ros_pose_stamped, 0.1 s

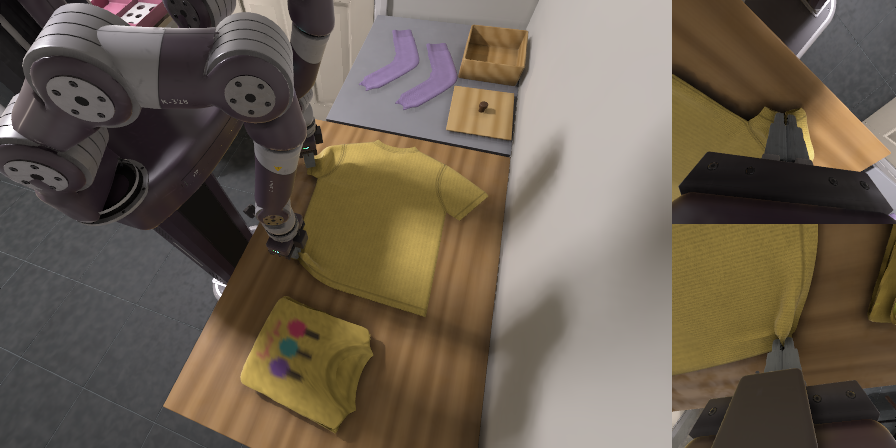R 283 -87 22, -2 0 -100, 0 -100 0, 4. L 221 187 34, 0 0 -100, -50 86 0, 4. Base. Camera 534 -334 728, -22 44 -87, 94 33 -7
right_pose: {position: {x: 0.2830, y: -0.0874, z: 0.0223}, orientation: {x: -1.000, y: -0.001, z: 0.009, w: 0.001}}
right_gripper: {position: 0.0041}
left_pose: {position: {x: 0.2213, y: 0.1868, z: 0.0342}, orientation: {x: 0.261, y: -0.965, z: 0.000, w: 0.001}}
left_gripper: {position: 0.0041}
base: {forward: 0.0000, left: 0.0000, turn_left: 0.000}

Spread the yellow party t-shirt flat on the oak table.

right_pose: {position: {x: 0.2861, y: -0.0878, z: 0.0340}, orientation: {x: -1.000, y: -0.001, z: 0.023, w: 0.002}}
right_gripper: {position: 0.0033}
left_pose: {position: {x: 0.2290, y: 0.1864, z: 0.0591}, orientation: {x: 0.221, y: -0.975, z: -0.001, w: 0.005}}
left_gripper: {position: 0.0033}
base: {forward: -0.0001, left: -0.0001, turn_left: 0.000}
